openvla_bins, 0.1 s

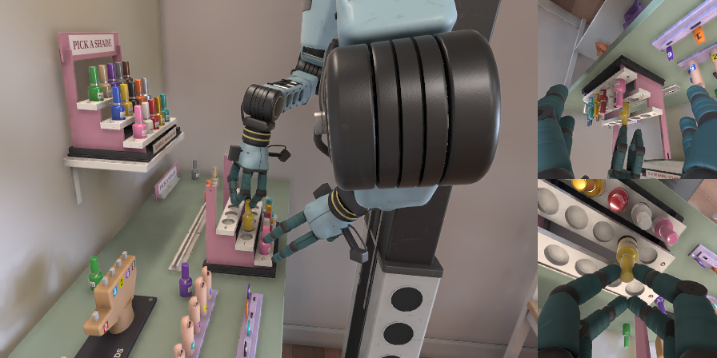R -58 47 834, -21 93 30, 44 36 -82, 9, tips 19 -13 131, 19 12 130, -19 7 129, -19 -7 129. L 62 110 696, -42 50 76, -81 18 -56, 112, tips 19 66 131, 19 -66 131, -19 -66 131, -19 66 131. Base. Camera 511, 6 -93 -37

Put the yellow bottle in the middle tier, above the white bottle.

128 130 129 128 127 128 0 128 128 128 128 128 128 128 129 128 128 128 128 128 128 128 128 128 128 255 128 128 128 128 128 128 128 128 128 128 128 128 128 128 128
